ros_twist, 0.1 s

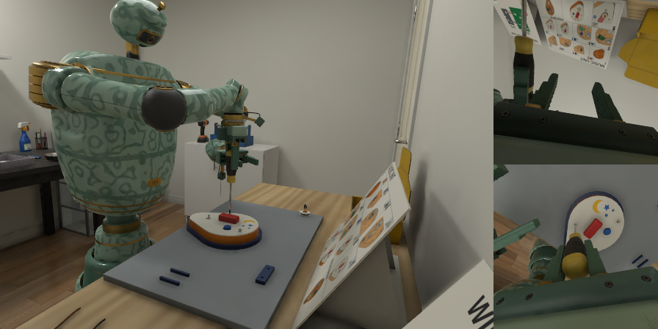R 399 69 977, 1 0 -100, 77 -64 1, 29. L 406 170 968, 87 -49 -6, 49 87 0, 56. Base. Camera 795 -705 1150, -40 90 -19, 91 42 4

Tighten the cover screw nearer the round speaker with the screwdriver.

right_twist: {linear: {x: -0.003, y: -0.007, z: 0.000}, angular: {x: 0.02, y: -0.02, z: -2.19}}
right_gripper: {position: 0.019}
left_twist: {linear: {x: 0.000, y: 0.000, z: 0.000}, angular: {x: 0.00, y: 0.00, z: 0.00}}
left_gripper: {position: 0.056}
cmd_vel: {linear: {x: 0.000, y: 0.000}, angular: {z: 0.00}}
